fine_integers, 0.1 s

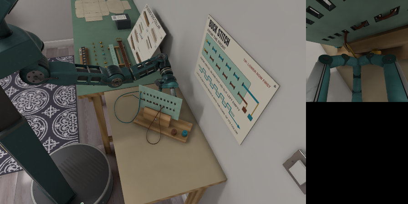R 437 -436 94, -51 -44 -74, 36 67 -64, 0, tips 0 -7 136, 9 5 137, -7 4 137. Base. Camera -194 -753 889, 56 37 -74, 59 -81 4
43720,-43561,9393,-7489,-25081,8495,41,0,-714,13625,896,517,13676,-696,402,13677,0,0,0

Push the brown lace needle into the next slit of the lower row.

43623,-43728,9495,-7432,-25095,8483,11,0,-397,13406,195,117,13255,-192,99,13255,-3,0,-1
